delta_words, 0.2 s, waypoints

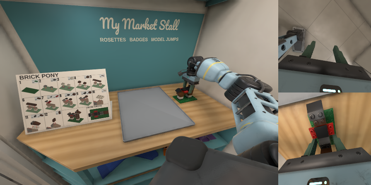R 365 347 615, 1 100 0, -30 0 95, 52. L -92 1025 -413, 23 95 -22, -71 0 -70, 60. Base. Head -45 31. Camera 1285, 0 52 86, 100 0 0

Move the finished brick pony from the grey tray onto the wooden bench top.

R left 1 up 1 tipaway 0 open 3 L right 0 B500500500 E502500
